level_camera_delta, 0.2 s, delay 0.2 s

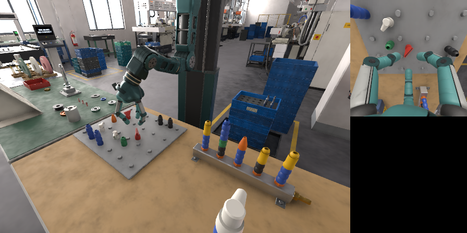R -165 338 534, 0 100 0, 92 0 39, 42, tips 0 -29 153, 25 15 153, -25 15 153. Base. Camera 438, 0 52 85, 100 1 0

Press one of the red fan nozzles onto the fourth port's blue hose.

R500520500500500500500i500500500m500500500
